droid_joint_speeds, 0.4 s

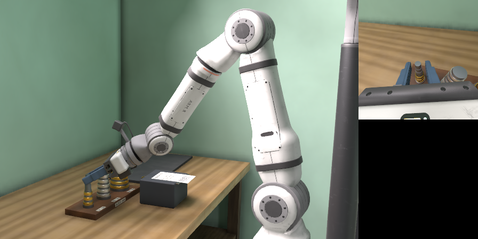R joints 7 8 137 133 30 29, 577 15 101, 82 26 -52, 30 -95 0, 31. Torso joints 359. Base. Camera -77 1003 465, 36 -92 -17, -93 -37 2

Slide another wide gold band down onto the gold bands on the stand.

[0.37, -0.27, -0.23, -1.31, -0.03, 1.17, 0.72, 0.000, 0.000, 0.000, 0.000]
